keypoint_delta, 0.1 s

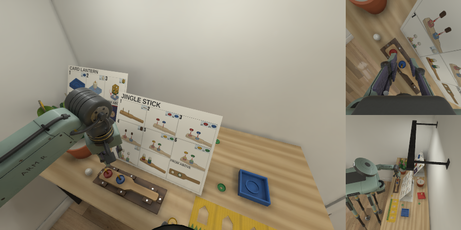R -212 413 288, -12 98 17, 86 2 52, 31. Base. Camera 544, 0 62 78, 100 0 0

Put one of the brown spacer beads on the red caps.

R500500500500500501500500501 B499507500
